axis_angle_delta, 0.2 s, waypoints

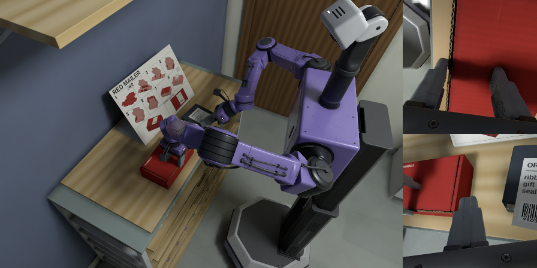R 467 -51 1016, 73 24 -64, 8 -96 -26, 0. L 539 128 948, 0 1 -100, 97 -24 0, 55. Base. Camera 253 736 1927, 17 -61 -77, -96 -30 2

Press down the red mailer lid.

right position: -0.1 -1.0 0.1; rotation: 0.41 0.26 -0.87 14.3
left position: 1.8 1.9 3.6; rotation: -0.98 0.21 0.00 2.1; gripper: 5.6
base: 0.0 0.0 0.0
